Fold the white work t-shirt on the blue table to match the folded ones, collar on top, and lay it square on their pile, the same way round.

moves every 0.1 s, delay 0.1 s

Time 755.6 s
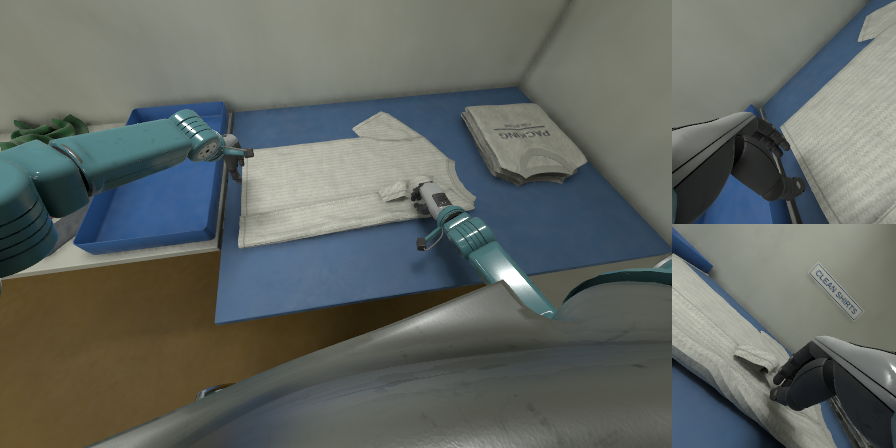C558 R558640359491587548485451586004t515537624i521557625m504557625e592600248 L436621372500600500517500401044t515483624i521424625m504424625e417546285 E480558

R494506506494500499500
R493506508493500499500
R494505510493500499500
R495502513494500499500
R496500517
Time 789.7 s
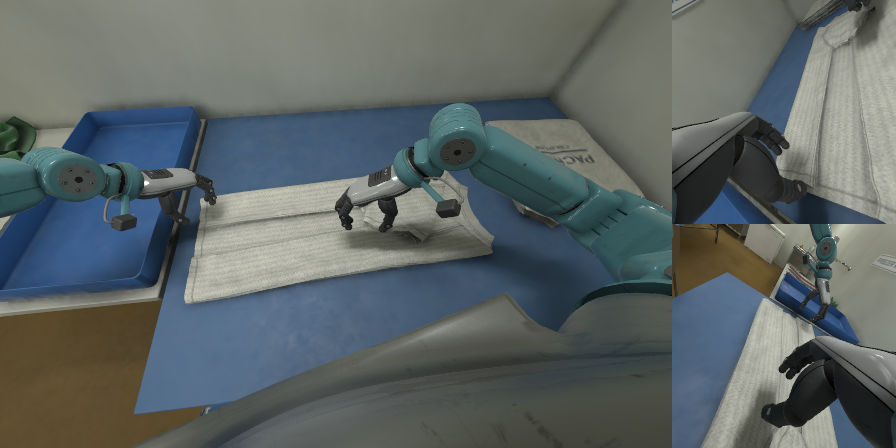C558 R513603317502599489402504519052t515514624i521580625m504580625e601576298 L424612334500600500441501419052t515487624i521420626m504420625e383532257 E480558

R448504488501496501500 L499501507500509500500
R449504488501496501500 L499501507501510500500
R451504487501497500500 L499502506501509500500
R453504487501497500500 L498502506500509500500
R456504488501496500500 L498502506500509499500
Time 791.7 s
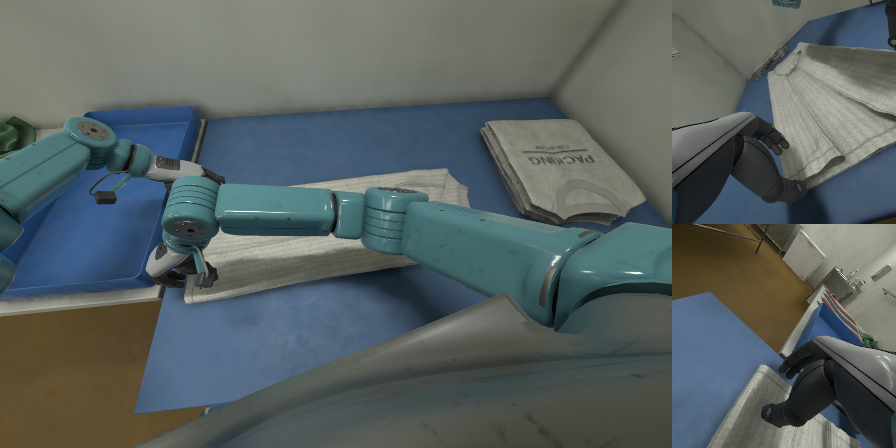C558 R431618296508600500401508489052t515514624i521580625m504580625e522576304 L422619346507600502405507469052t515487624i521420626m504420625e404553274 E480558

Re497496501
hold
R500500500
hold
L500501500
R500501500 L500502500
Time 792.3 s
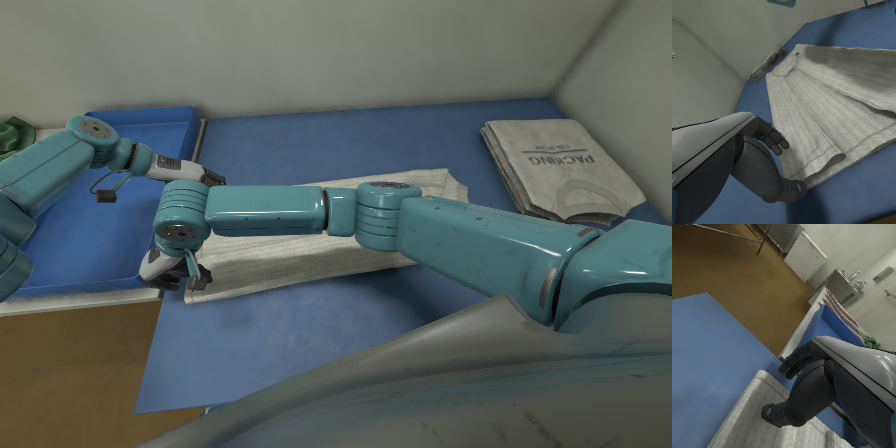C558 R429619295508600500401508489052t515514624i521580625m504580625e520574304 L422619347507600502405507471052t515487624i521420626m504420625e407553276 E480558

R500503500e500497503 L500503500
R499506500e500495504 L499505500
R499508500e500496503 L499507500
R499509500e500497502 L499509500
R500509501e500498501 L499510500
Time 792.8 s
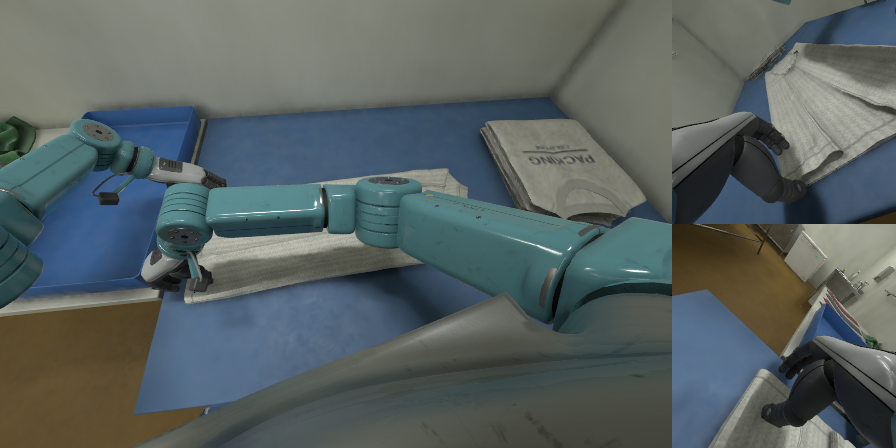C558 R428621295508600501401508488052t515514624i521580625m504580625e520573305 L422621347507600502405507471052t515487624i521420626m504420625e409554277 E480558

R500508501e500498501 L499509500
R500507500e500497502 L500507500
R499506500e499496502 L500505499
R499504500e499496502 L500504499
hold
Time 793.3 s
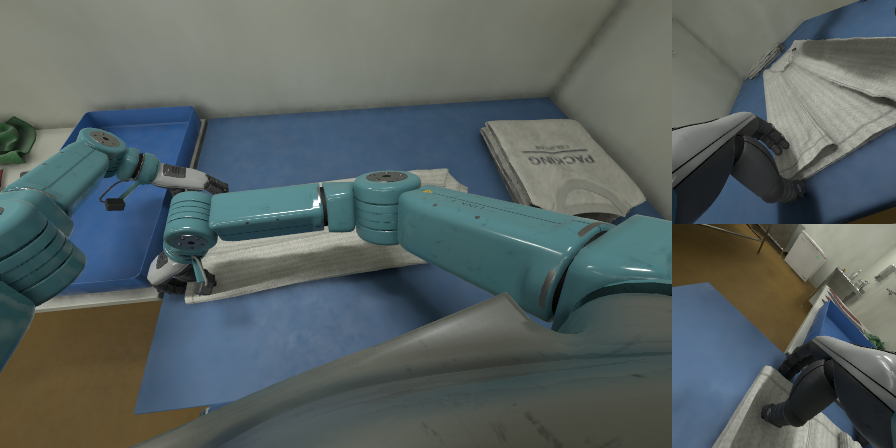C558 R428625295508600500401508489051t515514624i521580625m504580625e519571306 L422625347507600502405507471052t515487624i521420626m504420625e416557280 E480558

hold
Ri500502500
hold
R501502500t500505500i500497500m500497500 Lt501495500i500504499m500504500
R502502501500500500500i500496500m500495500 L501503500t500494500i500505500m500505500
R503502501t500505500e503496504 L502504500i500505500e495501497
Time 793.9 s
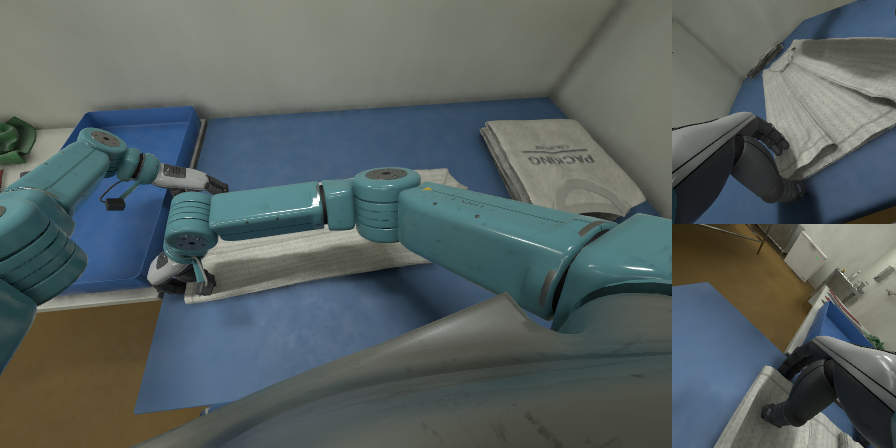C558 R428626295507600500401507488049t515515624i521579625m504579625e519571307 L422625347506600502405507471050t515486624i521421625m504421625e417557280 E480558

R504502501t500505500i500495500m500496500e503494506 L503504500500499500500i500505500m500505500e491501496
R504502501i500496500m500496500e503495505 L503504500t500495500i500505500m500504500e491501495
R504502501t500504500i500496500m500496500e504498504 L503504500i500505500m500504500e493502496
R504502501500500500500t500504500i500496500m500496500 L503504500i500505500m500504500e493502497
R504502501t500504500i500496500m500496500 L503504500499499500500t501495500i500505500m500504500e495501497
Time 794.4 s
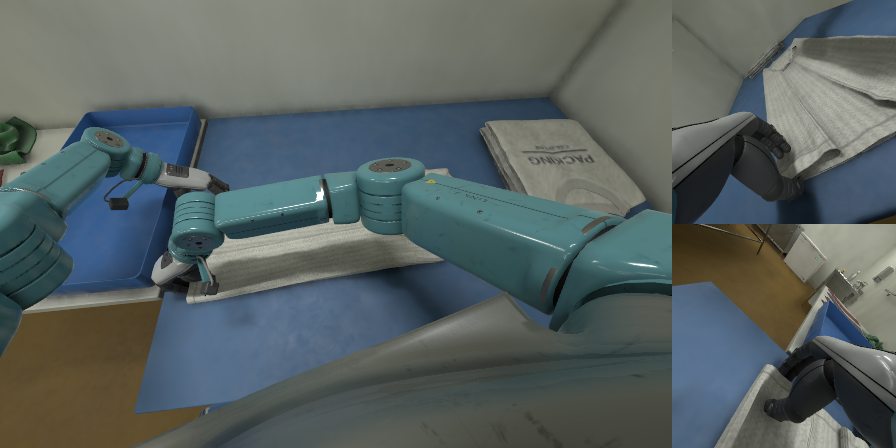C558 R430626295507600501401507489036t515521624i521573625m504572625e521569309 L423625347506600502405506470041t515484624i521428626m504428625e414556279 E480558

R504502501t500503500i500496500m500496500 L503504500i500505500m500504500e497501496
R504502501t500503500i500496500m500496500 L503503500t500495500i500505500m500504501e497501496
R504502501500500501500t500503500i500496500m500495500 L503503499500500501500t500495500i500505500m500504501e496501497
R504502501t500503500i500496500m500495500 L503504499t500495500i500505500m500504501e497501497
R504502501t500503500i500496500m500495500 L503504499t500495500i500505500m500505500
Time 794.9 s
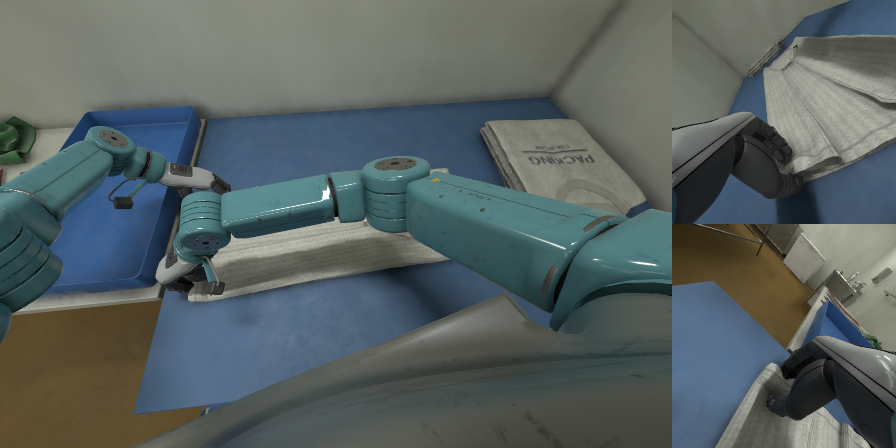C558 R431626296506600501401506489025t515527624i521567625m504566625e523569310 L425625347505600502405505469029t515478624i521435625m504434625e411556278 E480558

R504502501t500503500i500496500m500495500 L502504500499499500500t500495500i501505500m500505500
R504502501i500496500m500495500 L502504500499499501500t500494500i501505500m500505500
R504502501t500502501i500496500m500495500 L502504499t500494500i500505500m500505500
R503502500t500502501i500495500m500494500 L502504499t500494500i500505500m500504500
R503502500t500503500i500495500m500494499 L502504499t500494500i500505500m500504500
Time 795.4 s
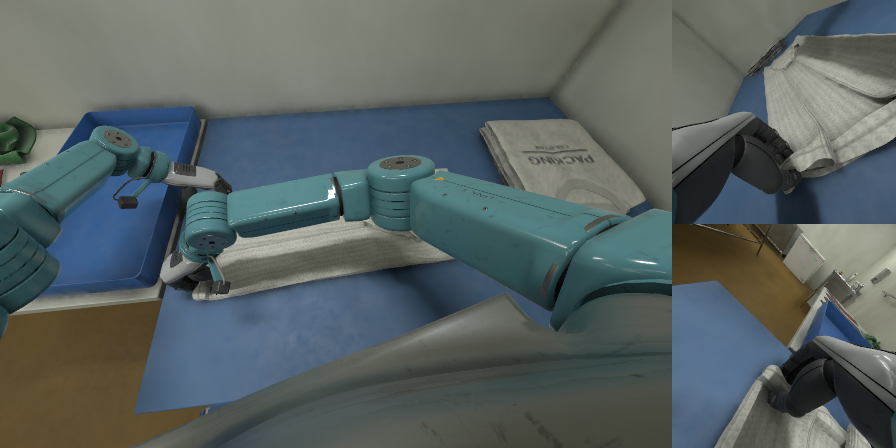C558 R433626296505600501401505489016t515531624i521562625m504561626e525570311 L427625348505600502405505468015t515472625i521442625m504442625e411556277 E480558

R504503501t500505500i500495500m500493499 L501504499500499501500t500494500i500505500m500504501
R503503501500500501500t500506500i500494500m500493499 L500504499t500493500i500505500m500504501
Ri500493500 Lt500492499i500506499m500505500
Rt500501499i500492499m500494499 Lt500491499i500507499m500506500
Rt500501499i500491499m500493499 Lt500493499i500507498m500504499
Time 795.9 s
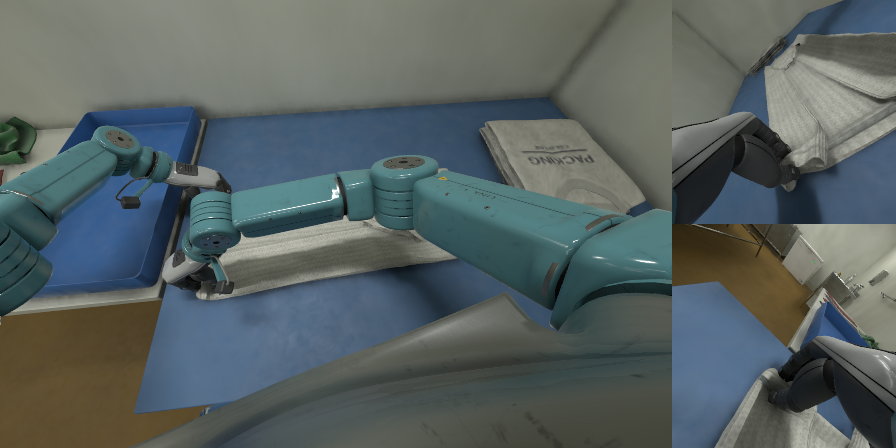C558 R434625296504600501401504488007t515533625i521557627m504555626e526570312 L427625348505600502406505467005t515467625i521447626m504446626e409556277 E480558

Ri500492498m500498499 Lt501485496i499509497m500505498
Ri500493498 Lt503469488i498518492m500510495
Rt501514496i499492496m500495497 Lt505457478i497526486m501514492
Rt503528490i498484492m501489495 Lt505457478i497527486m501514492
Rt505540481i497476487m501485492 Li497528485
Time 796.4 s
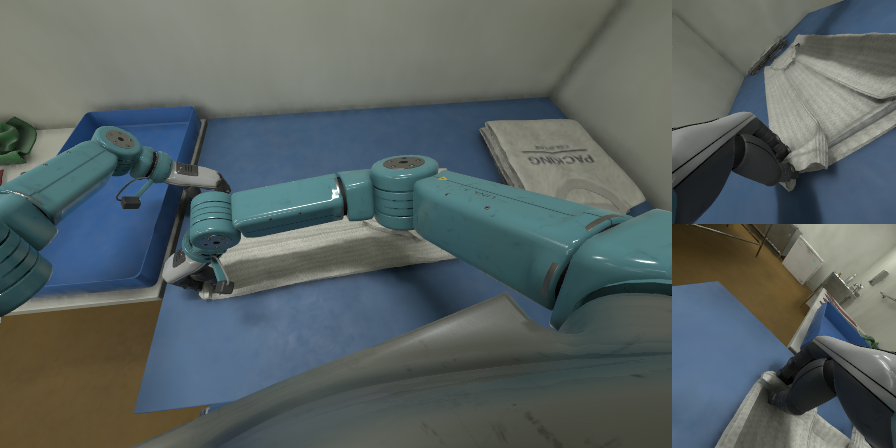C558 R434625296504600501401504489005t515532625i521551625m504553626e526570312 L428625348505600502406505468001t515465626i521449626m502450625e409556277 E480558

Rt505539481i497476487m501485492
Lm501513493
hold
Rt505538481i497475487
Lt505457477
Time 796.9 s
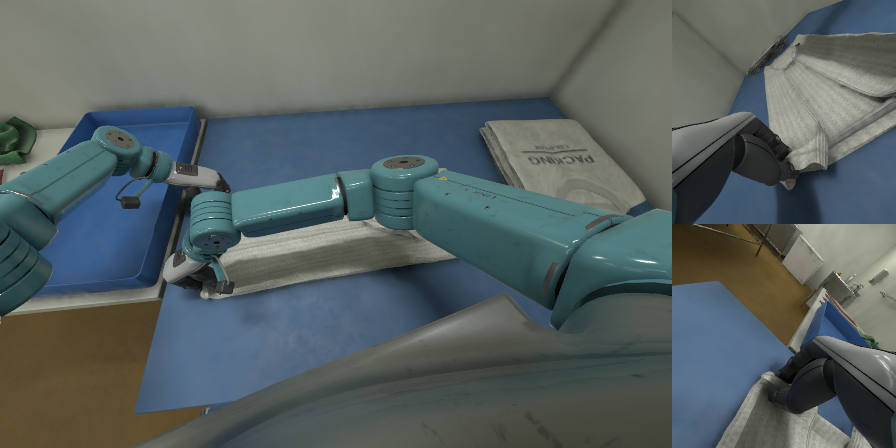C558 R434625296504600501401504489003t516534624i522551625m508553626e526570312 L427625348505600502406505467001t515465626i522449626m503450625e409556277 E480558

Rt505539480
R501501500i497475486m498484492 L499502499
R502497500 L500499499
R503492501499500501500t505539480i497474486 L502494500499499501500
R504486501t506540480m502484491 L504487501
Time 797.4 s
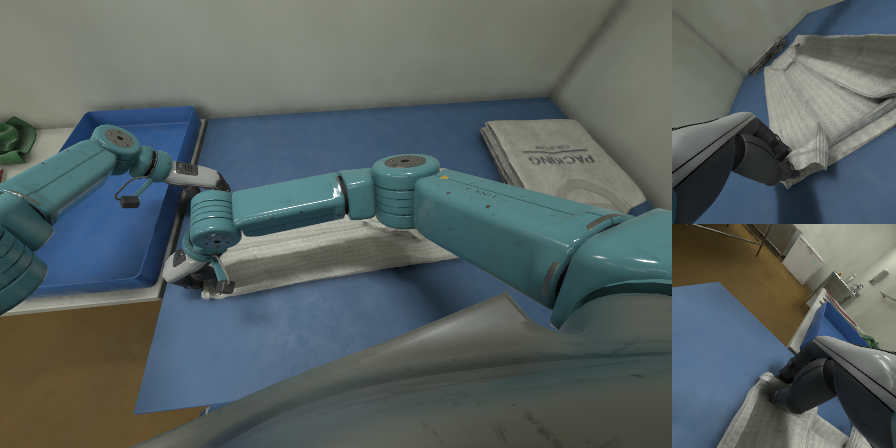C558 R435624296504600501401504488002t515534624i521550625m502551626e527570312 L428624348504600502406504467000t515465626i522449626m503450625e408555276 E480558

R506483501500499502500 L506483501500498500500
R507483501500500502500i497474486 L508483501500498500500
R508484501500500502500 L509484502500498500500
R510485502 L510485502
R511487502 L511486502500499499500
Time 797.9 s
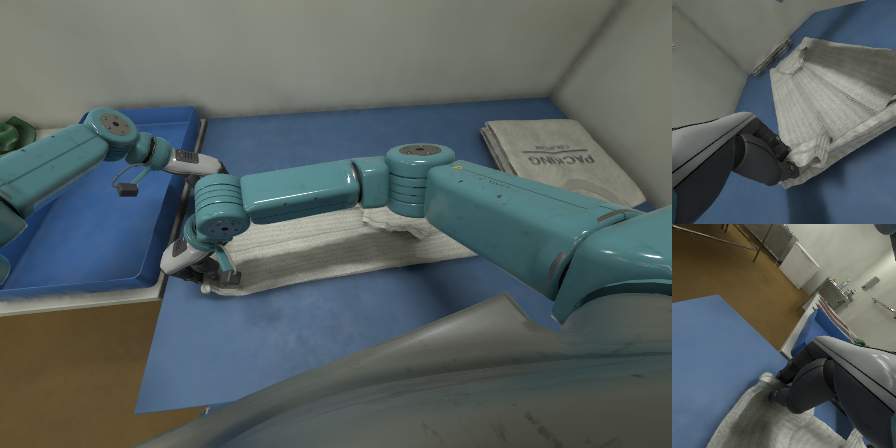C558 R438616297501600501401501488002t515534625i521550625m505551626e531568316 L432616348503600501407504464000t515465625i522449626m503450625e403551274 E480558

R513488502499500500500 L513488502500499499500
R515488502 L515489503501499499500e499491501
R516489503 L517489503501499499500
R517490503 L517490502500499499500
R518492503 L517492502500499499500
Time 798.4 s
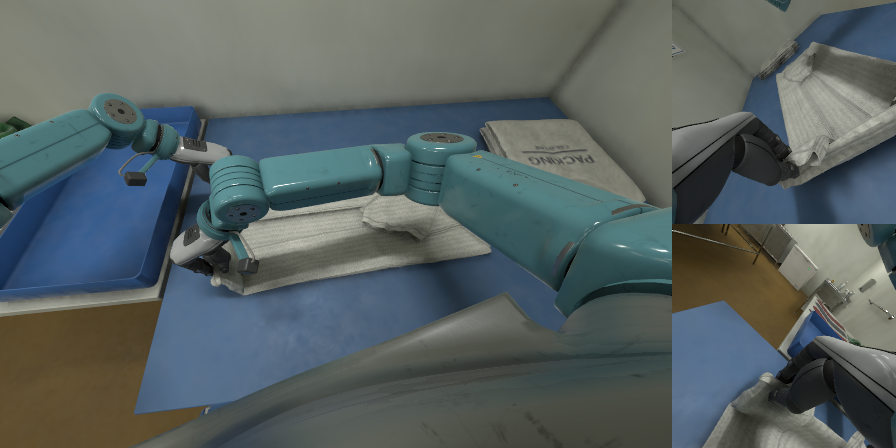C558 R445610298500600500401500488002t515534625i521550625m505551626e538566319 L439610350505600502407505463000t515465625i522449626m503450625e402547275 E480558

R516494502 L516494503501499499500
R512496502 L512496502
R506498501 L507498501500499499500
R502500500
L500500500
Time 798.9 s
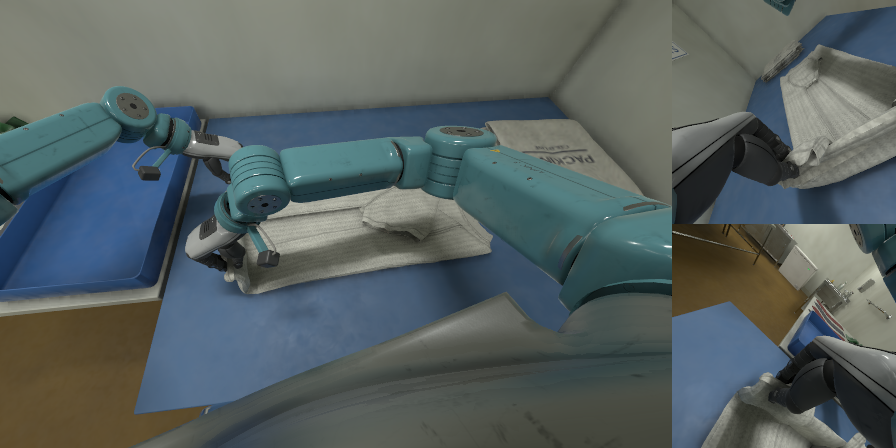C558 R452607299500600500401500488002t515534625i521550625m505551626e545565321 L446607351506600503408507461000t515465625i522449626m503450625e403545276 E480558

hold
R500500500
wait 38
R504498501 L504498501
R509496502 L508496501501500499500
R515492502e513493506 L515492502501501498500
R518490502 L519490503501500497500
